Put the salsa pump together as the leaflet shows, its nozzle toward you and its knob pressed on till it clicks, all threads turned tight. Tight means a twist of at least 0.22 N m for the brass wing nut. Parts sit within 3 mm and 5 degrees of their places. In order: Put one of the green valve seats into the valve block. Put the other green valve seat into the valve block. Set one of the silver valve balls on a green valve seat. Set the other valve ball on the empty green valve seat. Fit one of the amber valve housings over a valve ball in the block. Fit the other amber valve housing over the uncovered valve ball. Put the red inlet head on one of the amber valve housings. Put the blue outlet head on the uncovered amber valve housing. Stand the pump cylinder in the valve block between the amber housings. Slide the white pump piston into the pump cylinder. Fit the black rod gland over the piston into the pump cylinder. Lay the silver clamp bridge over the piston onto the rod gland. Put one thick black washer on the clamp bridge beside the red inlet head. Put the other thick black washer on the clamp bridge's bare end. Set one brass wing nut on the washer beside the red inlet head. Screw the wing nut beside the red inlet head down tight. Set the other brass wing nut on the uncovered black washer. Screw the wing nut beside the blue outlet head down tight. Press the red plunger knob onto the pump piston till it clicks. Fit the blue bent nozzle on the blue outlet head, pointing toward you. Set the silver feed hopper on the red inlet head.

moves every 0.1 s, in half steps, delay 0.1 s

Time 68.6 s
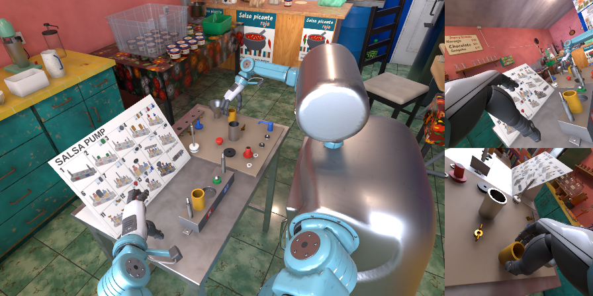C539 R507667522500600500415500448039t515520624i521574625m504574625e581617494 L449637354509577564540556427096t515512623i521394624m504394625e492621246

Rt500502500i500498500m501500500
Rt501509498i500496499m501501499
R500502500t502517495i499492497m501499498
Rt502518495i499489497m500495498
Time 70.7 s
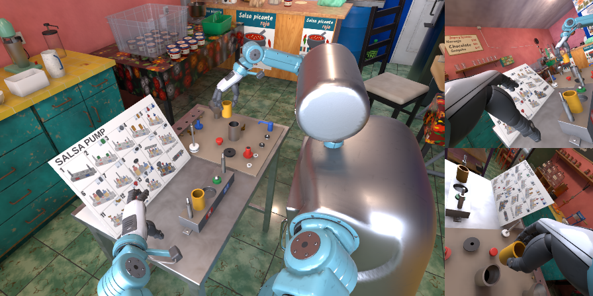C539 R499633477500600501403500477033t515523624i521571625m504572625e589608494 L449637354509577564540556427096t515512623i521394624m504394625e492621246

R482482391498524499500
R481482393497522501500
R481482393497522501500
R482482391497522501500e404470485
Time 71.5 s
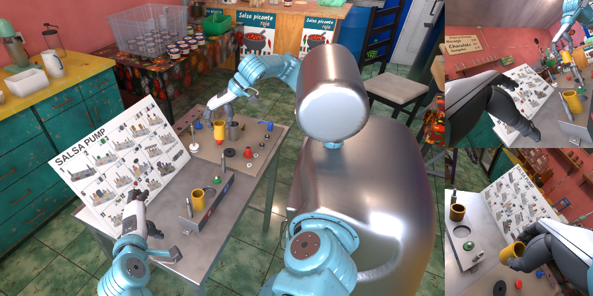C539 R492627431500600501401500510033t515523624i521571625m504572625e551598487 L449637354509577563540556427096t515512623i521394624m504394625e492621246

R487556416500518500500
R490578437500514500500
R494584462
R498578482497504501500
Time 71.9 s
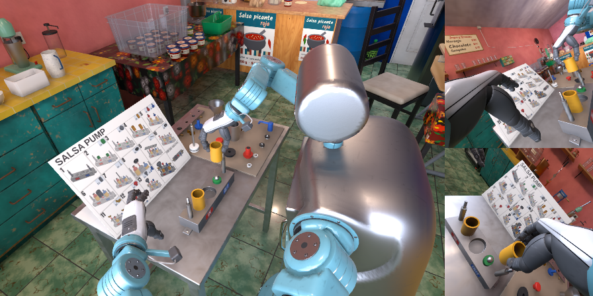C539 R489640414500600500402500522033t515523624i521571625m504572625e535602478 L449638354509577564540556427096t515512623i521394624m504394625e492621246

R500558493
R500536500
R500516500
hold
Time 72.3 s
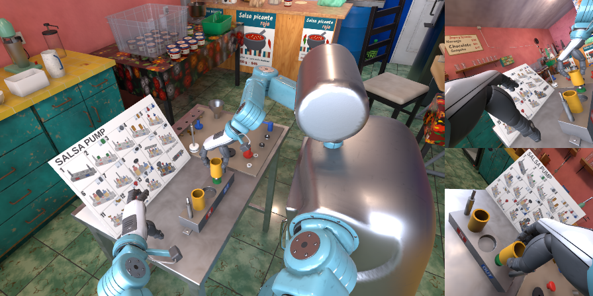C539 R489651413500600499403500523033t515523624i521571625m504572625e534608478 L449637354509577564540556427096t515512623i521394624m504394625e492621246

hold
hold
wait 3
R501498503
hold
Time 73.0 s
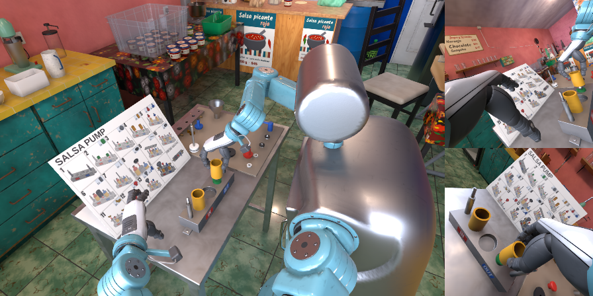C539 R489651413500600499403500523033t515523624i521571625m504572625e535607478 L449637354509577564540556427096t515512623i521394624m504394625e492621246

R499500502
hold
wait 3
R501502498
R499504497
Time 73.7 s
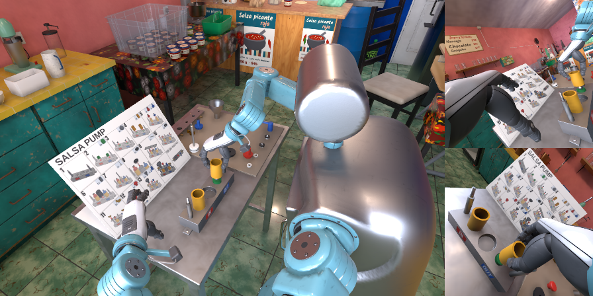C539 R489651413500600499403500523033t515523624i521571625m504572625e535608478 L449637354509577564540556427096t515512623i521394624m504394625e492621246

R498506499
R500506500
R502508501e501498498
R500510500
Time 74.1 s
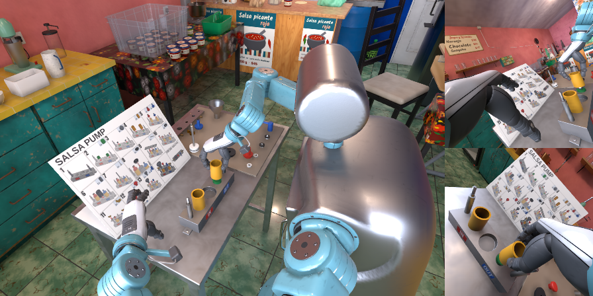C539 R489652413500600499403500523033t515523624i521571625m504572625e535608478 L449637354509577564540556427096t515512623i521394624m504394625e492621246

R500510500
R500510500
R500510500
R500510500
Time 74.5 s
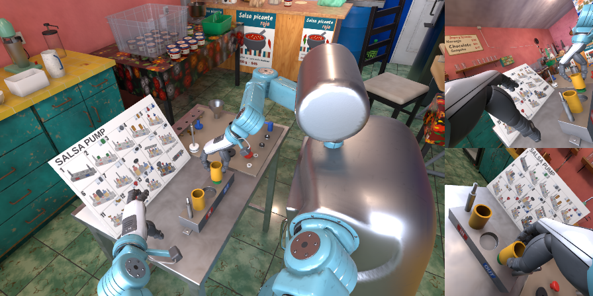C539 R489654413500600499403500523033t515523624i521571625m504572625e535609478 L449637354509577564540556427096t515512623i521394624m504394625e492621246

R500510500
R500512500
R500512500
R500510500
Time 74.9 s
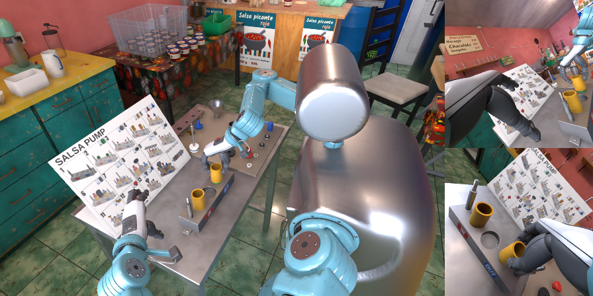C539 R489657413500600499403500523033t515523624i521571625m504572625e535611478 L449637354509577564540556427096t515512623i521394624m504394625e492621246

R499508497
hold
R500502500
hold
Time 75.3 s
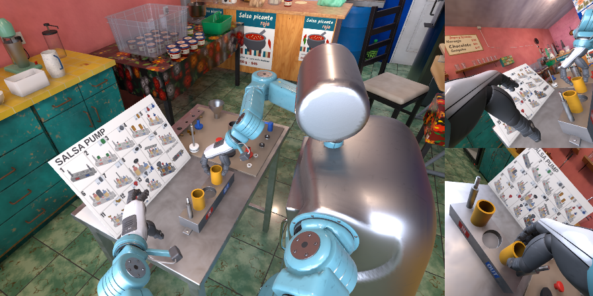C539 R489658412500600499403500523033t515523624i521571625m504572625e534611478 L449637354509577564540556427096t515512623i521394624m504394625e492621246

hold
Rt501514497i499490498m501496499
Rt500505499i500497499m500499500
Rt500499500i500501500m500501500
Rt500499500i500501500m500501500
Rt500498500i500502500m500502500
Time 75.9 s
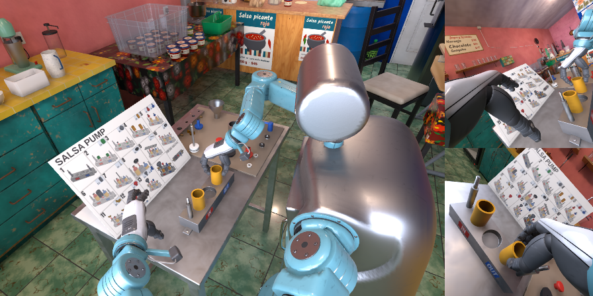C539 R489658413500600499403500523038t515521624i521573625m504573625e535611478 L449637354509577564540556427096t515512623i521394624m504394625e492621246

Rt500498500i500502500m500502500
Rt500494500i500506500m500506500
Ri500505500m500505500
Ri500503500m500503500
hold
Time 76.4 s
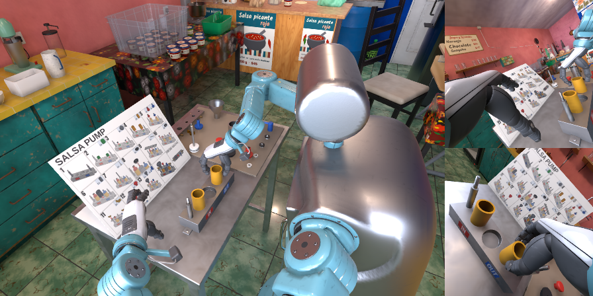C539 R489658413500600499403500523048t515516624i521578625m504579625e535611478 L449637354509577564540556427096t515512623i521394624m504394625e492621246

R500498500
R501480498
R502456501
R501430516500492500500
R506418533500484500500t500504500i500497500m500498500e549454531
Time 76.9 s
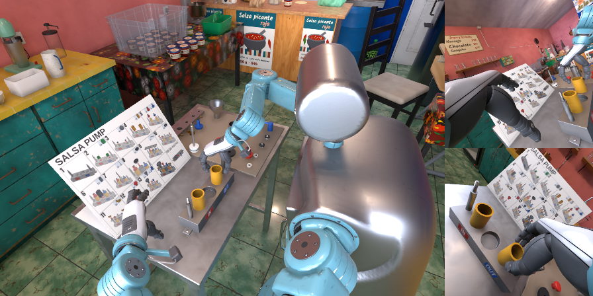C539 R489654413500600499403500523048t515515624i521578625m504579625e534609478 L449637354509577564540556427096t515512623i521394624m504394625e492621246

R512438554500474500500t500506500i500495500m500495500
R515470571500466500500i500495500
R519494578500462500500i500496500m500495500
R522506578500462500500t500503500m501500500
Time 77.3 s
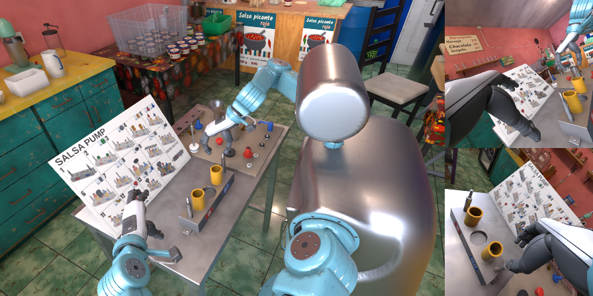C539 R492641425500600499400500502039t515520624i521574625m504574625e556605489 L449637354509577564540556427096t515512623i521394624m504394625e492621246

R526512571502462501500t501509498i499494499m500498499
R534512564502462501500t500502500i500498500m500499500
R544512559500462500500t500498500i500501500
R552512555500462500500
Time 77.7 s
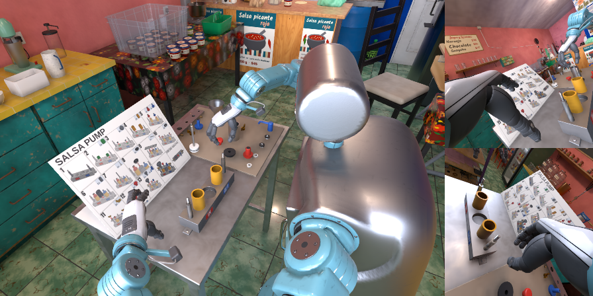C539 R498643440500600500403500474031t515525624i521570625m504572625e578609494 L449637354509577564540556427096t515512623i521394624m504394625e492621246

R559514548501460498500i500502500
R564516541503460499500t500499500
R568528539502462501500
R567542536500464500500
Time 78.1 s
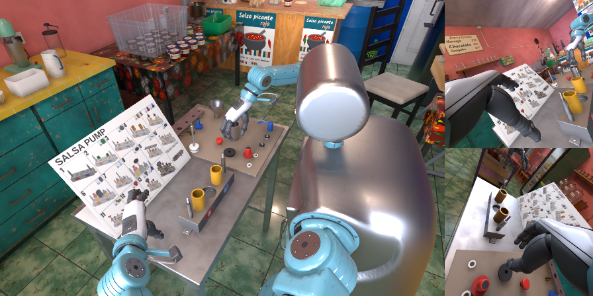C539 R511647450499600500414499448036t515522624i521572625m504572625e598610492 L449637354509577564540556427096t515512623i521394624m504394625e492621246

R551556528501472498500
R532564517501482498500
R514554507
R505534503
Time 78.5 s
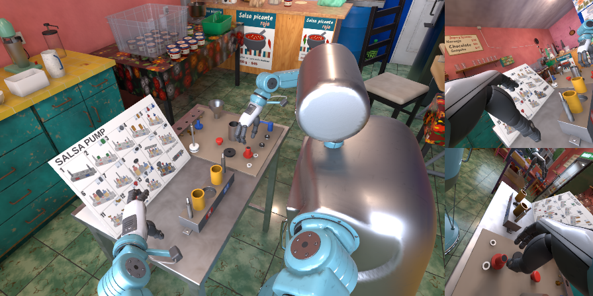C539 R521658455500600500425500434036t515522624i521572625m504572625e606610490 L449637354509577564540556427096t515512623i521394624m504394625e492621246

R502516501
R500506500500498500500
hold
hold
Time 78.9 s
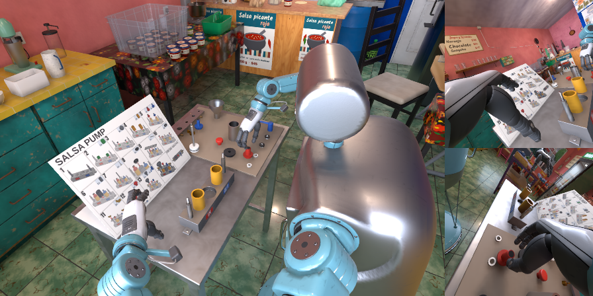C539 R521662455500600500425500434036t515522624i521572625m504572625e606610490 L449637354509577564540556427096t515512623i521394624m504394625e492621246

hold
R498510499
R498524499
R500534500
R500538500t500502500i500498500m500498500
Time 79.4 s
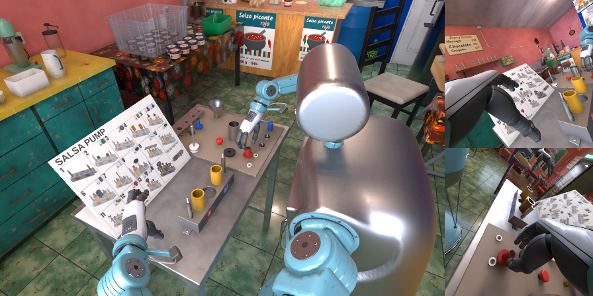C539 R521665455500600500425500434036t515522624i521572625m504572625e606611490 L449637354509577564540556427096t515512623i521394624m504394625e492621246

R500530500t500505500i500496500m500496500
R500520500i500496500m500496500
Rt500504500i500496500m500496500
Rt500503500i500496500m500496500
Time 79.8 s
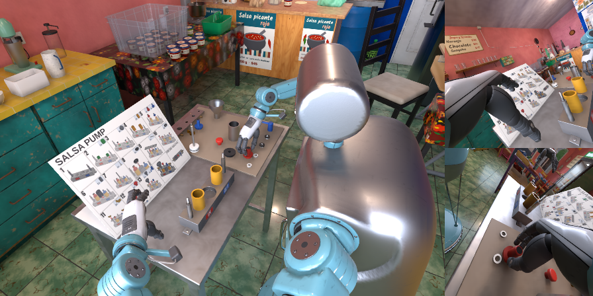C539 R521670455500600500425500434029t515525624i521569625m504569625e605611490 L449637354509577564540556427096t515512623i521394624m504394625e492621246

Rt500503500i500496500m500496500
Rt500503500i500496500m500496500
Rt500504500i500496500m500496500
Rt500504500i500496500m500496500
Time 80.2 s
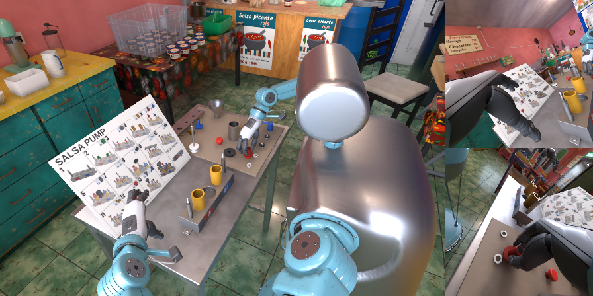C539 R521670455500600500425500434020t515529624i521564625m504564625e605611490 L449637354509577564540556427096t515512623i521394624m504394625e492621246

Rt500504500i500495500m500496500
Rt500501500i500499500m501500500
Rt501508498i500496498m500498499
R500502500t501515495i499491497m500496498
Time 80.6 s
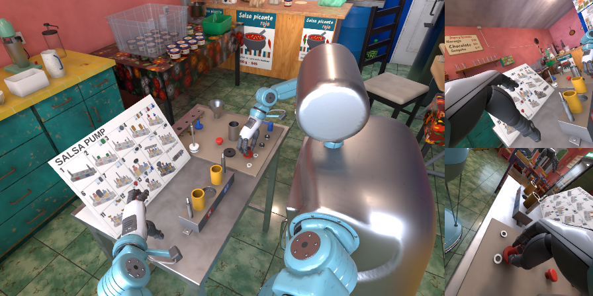C539 R521670455500600500425500434017t515530625i521562626m504562625e605611490 L449637354509577564540556427096t515512623i521394624m504394625e492621246

Rt502520493i499488495m500494497
Rt501515495i499490497m500495498
Rt501512496i500491497
hold
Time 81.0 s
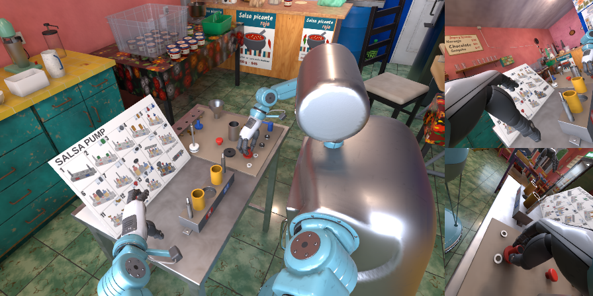C539 R521671455500600500425500434014t515532624i521561625m504561625e605611490 L449637354509577564540556427096t515512623i521394624m504394625e492621246

hold
R500478500
R498450499
R496420492500502500500
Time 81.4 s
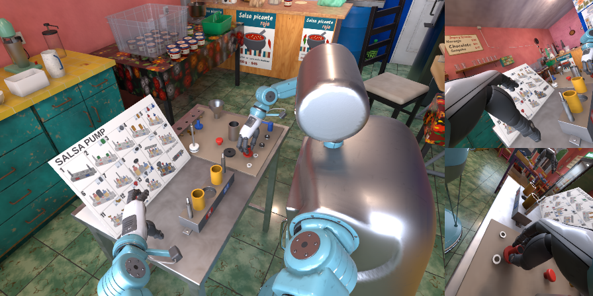C539 R520666455500600500425500434014t515532624i522561625m504561625e606611490 L449637354509577564540556427096t515512623i521394624m504394625e492621246

R490402486500506500500
R482396473500510500500
R472402456500514500500t501514496i499490497m501494498
R460420439500520500500t501516495i499489497e422490519
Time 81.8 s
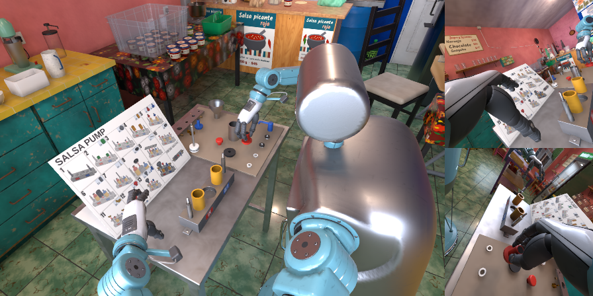C539 R517645449500600500421500439014t515532624i522561625m504561625e600610492 L449637354509577564540556427096t515512623i521394624m504394625e492621246

R449438426500524500500t502518494i499488496m501493498e401480517
R443458417500528500500e382476509
R438476409498530499500m500493497
R436486406497530501500
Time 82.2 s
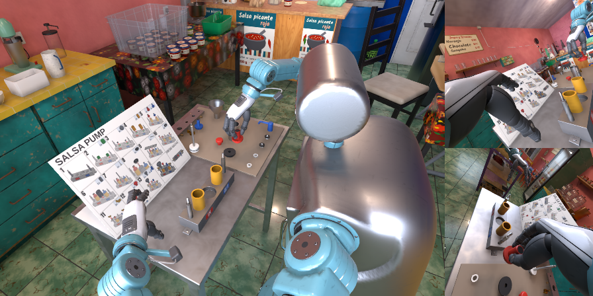C539 R505635432500600501411501455014t515532624i522560625m504561625e575605493 L449637354509577563540556427096t515512623i521394624m504394625e492620246

R437490404499532502500
R439492405500532500500
R437494404499532502500e368462439
R436496406499532502500
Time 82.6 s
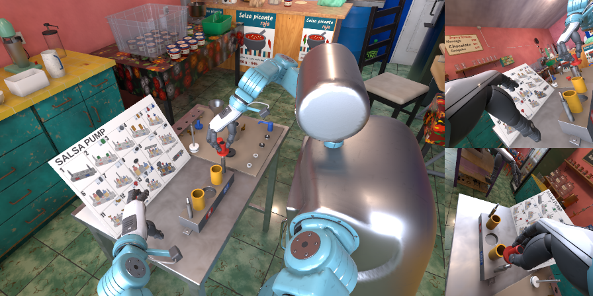C539 R492633412500600501403500477014t515532624i522560625m504561625e545598484 L449638354509577563540556427096t515512623i521394624m504394625e492621246

R436500406499532502500
R438510407499530502500
R442524412499528502500
R455542431500522500500e436502420
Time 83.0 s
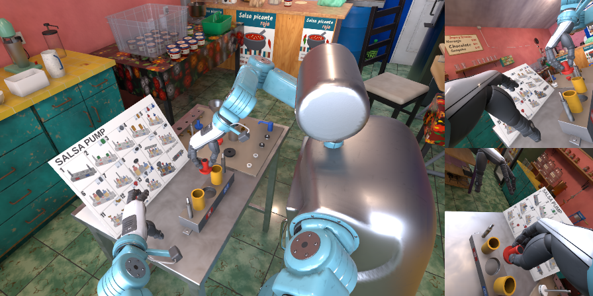C539 R479635392500600501400500499014t515532624i522560625m504561625e523594463 L449637354509577563540556427096t515512623i521394624m504394625e492621246

R471554454500516500500
R486548478
R495534494t503516495i498491496m500494497
R500518500t503513496i498492497m500495498
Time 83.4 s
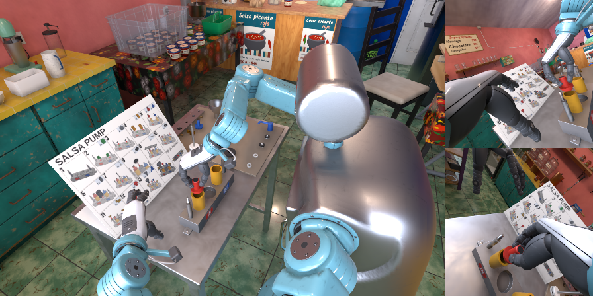C539 R475645386500600501400500506014t515532624i522560625m504561625e517597456 L449637354509577564540556427096t515512623i521394624m504394625e492621246

hold
Rm501496498
Rt501513496
hold
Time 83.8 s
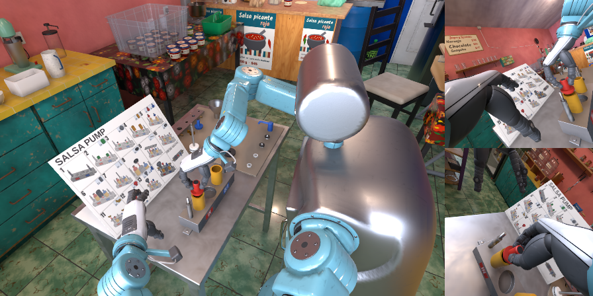C539 R475645386500600501400500506014t516532624i521561625m504561625e517598456 L449637354509577564540556427096t515512623i521394624m504394625e492621246

hold
R500500500
R498502499
R498506499
R500510500
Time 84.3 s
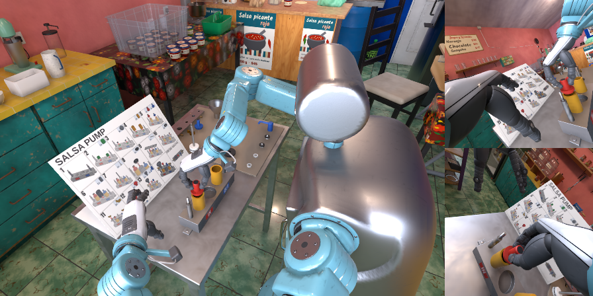C539 R475646386500600501400500506014t516532624i521561625m504561625e517598456 L449637354509577564540556427096t515512623i521394624m504394625e492621246

R500510500
R500510500
R500508500
R502508501
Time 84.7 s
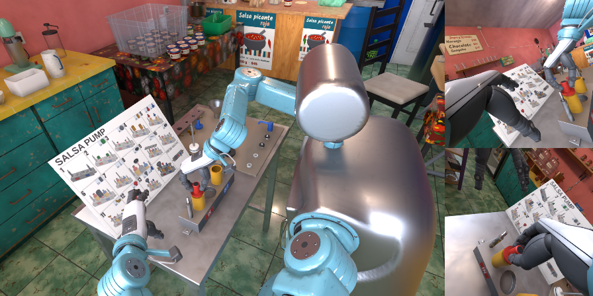C539 R475648386500600501400500506014t516532624i521561625m504561625e517599456 L449637354509577564540556427096t515512623i521394624m504394625e492621246

R502506501
R500504500
hold
hold
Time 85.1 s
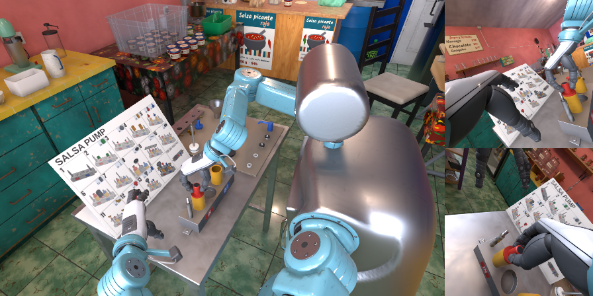C539 R475649386500600501400500506014t516532624i521561625m504561625e517600456 L449637354509577564540556427096t515512623i521394624m504394625e492621246

Rt500513496
Rt500510497i500494498m500497499
Rt500503499i500498499m500499499
Rt501499500i500501500m500501500
